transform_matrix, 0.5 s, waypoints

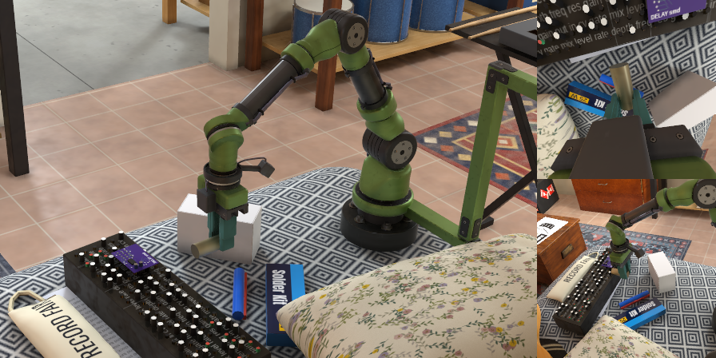R 432 7 699, -1 0 -100, 1 -100 0, 23. Camera 1250 1140 1624, -55 -67 -49, -79 61 5
matrix: 1.000 0.010 -0.005 0.432 0.010 -1.000 0.002 0.007 -0.005 -0.002 -1.000 0.699; gripper: 0.023

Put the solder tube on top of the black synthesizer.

matrix: 0.999 0.049 0.004 0.539 0.049 -0.999 -0.002 0.030 0.004 0.002 -1.000 0.680; gripper: 0.017
